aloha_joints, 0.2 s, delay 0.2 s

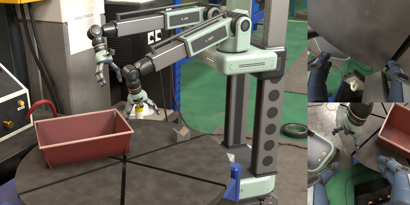R joints -17 88 249 31 -91 -20, 642 138 185, -20 47 -86, 82 56 12, 90, tips 0 -54 145, 12 53 147, -12 53 147. L joints 12 73 147 10 -91 164, 521 225 28, -25 -24 -94, 97 -7 -24, 126, tips 0 79 144, 12 -74 147, -12 -74 147. Torso joints 601. Camera 911 1861 739, -25 -90 -36, -96 27 -2
[0.208, 1.279, 0.147, 0.183, -1.581, 2.868, 1.00, 0.000, 0.079, 0.144, 0.012, -0.074, 0.147, -0.012, -0.074, 0.147, -0.291, 1.532, 0.249, 0.537, -1.592, -0.345, 0.71, 0.000, -0.054, 0.145, 0.012, 0.053, 0.147, -0.012, 0.053, 0.147, 0.601]

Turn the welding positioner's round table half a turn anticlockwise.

[0.219, 1.316, 0.129, 0.183, -1.613, 2.856, 1.00, 0.000, 0.081, 0.143, 0.012, -0.074, 0.147, -0.012, -0.074, 0.147, -0.290, 1.532, 0.249, 0.537, -1.593, -0.346, 0.71, 0.000, -0.054, 0.145, 0.012, 0.053, 0.147, -0.012, 0.053, 0.147, 0.601]
